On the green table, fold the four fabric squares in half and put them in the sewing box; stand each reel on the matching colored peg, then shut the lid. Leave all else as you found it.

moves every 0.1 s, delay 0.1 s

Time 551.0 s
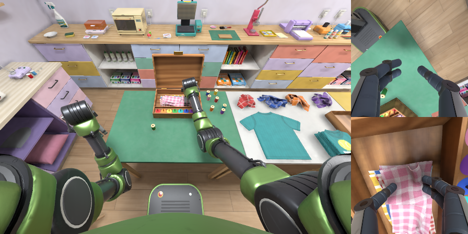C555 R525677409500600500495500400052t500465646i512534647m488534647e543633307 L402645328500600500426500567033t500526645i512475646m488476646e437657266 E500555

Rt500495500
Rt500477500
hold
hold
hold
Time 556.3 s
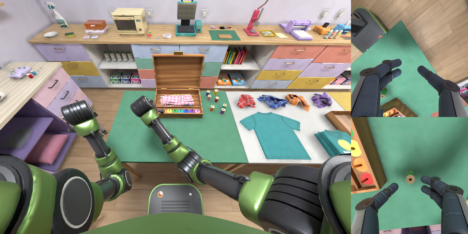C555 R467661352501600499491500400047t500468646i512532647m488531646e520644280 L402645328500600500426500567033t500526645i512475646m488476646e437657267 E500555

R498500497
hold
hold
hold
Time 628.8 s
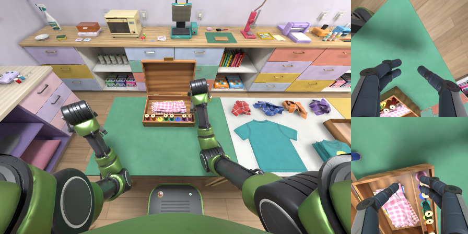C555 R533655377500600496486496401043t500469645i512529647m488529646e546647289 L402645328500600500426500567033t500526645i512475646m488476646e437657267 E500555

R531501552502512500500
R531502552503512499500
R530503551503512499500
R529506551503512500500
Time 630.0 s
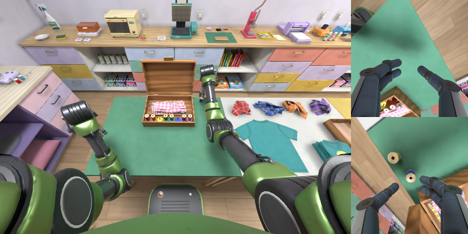C555 R555662415500600500459500409043t500469645i512529647m488529646e553626315 L402645328500600500426500567033t500526645i512475646m488476646e437657266 E500555

hold
hold
R500499499500501500500
hold
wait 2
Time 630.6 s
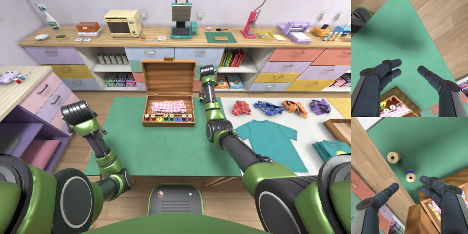C555 R555662415500600500458500409043t500469645i512529647m488529646e553626315 L402645328500600500426500567033t500526645i512475646m488476646e437657266 E500555

R500506499
R499514499
R499523498
R499527498
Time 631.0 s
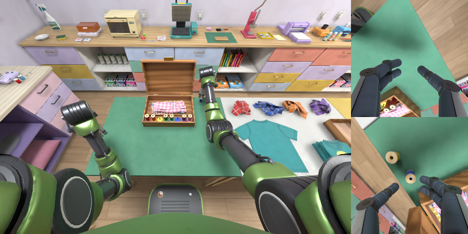C555 R555667416500600500458500409043t500469645i512529647m488529646e553627314 L402645328500600500426500567033t500526645i512475646m488476646e437657266 E500555

R500527498
R500522499
R500513499
hold
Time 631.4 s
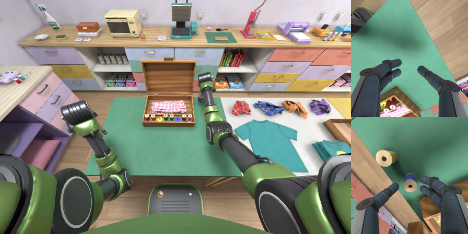C555 R555675415500600500458500409043t500469645i512529647m488529646e553628313 L402645328500600500426500567033t500526645i512475646m488476646e437657266 E500555

hold
hold
Rt500504500i500496500m500496500
R501499499t500512500i500488500m500489500
Rt500512500i500488500m500489500
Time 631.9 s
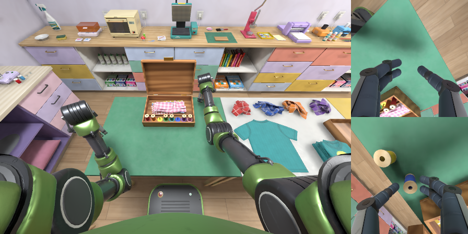C555 R555676415500600500458500409040t500471645i512528647m488528646e553629313 L402645328500600500426500567033t500526645i512475646m488476646e437657266 E500555

Rt500511500i500489500m500489500
Rt500503499i500497499m500498500
Rt500506498i500495498m500496499
Rt500508497i500494498m500495498
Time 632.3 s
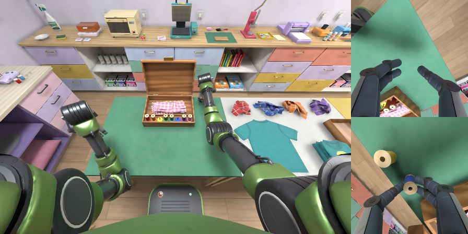C555 R555676415500600500458500409019t500482645i512518646m488518646e553629313 L402645328500600500426500567033t500526645i512475646m488476646e437657266 E500555

Ri500494498
Rt500508497i500493498m500494498
hold
Ri500492497m500494498
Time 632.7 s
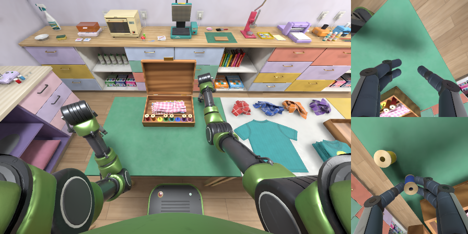C555 R555676415500600500458500409017t500483644i512518646m488517646e553629313 L402645328500600500426500567033t500526645i512475646m488476646e437657266 E500555

Ri500492498
Rt500507498
Rm500493498
R500497499
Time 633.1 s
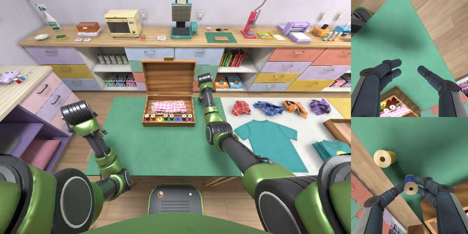C555 R555676415500600500458500409017t500483645i512517646m488517646e553629313 L402645328500600500426500567033t500526645i512475646m488476646e437657266 E500555

R500487499t500508497i500492497
R500475499500499500500
R499461498500498500500
R497452495500497500500
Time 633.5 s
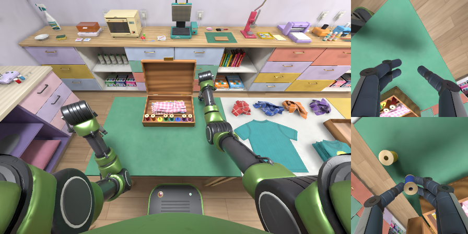C555 R554668415500600500459500409016t500483645i512517646m488517646e553628314 L402645328500600500426500567033t500526645i512475646m488476646e437657266 E500555

R490450487499495500500
R482455479499494500500
R474467471499493500500t500510497i500491497m500493498
R468479465499493501500t500510496m500492497
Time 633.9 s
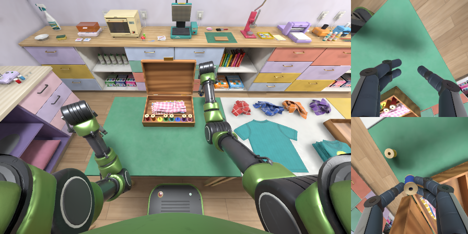C555 R549652409500600500465500406016t500483645i512517646m488517646e550629313 L402645328500600500426500567033t500526645i512475646m488476646e437657266 E500555

R464490461498492501500
R462496459498492501500i500490496
R462499458498492500500
R462500458498493500500
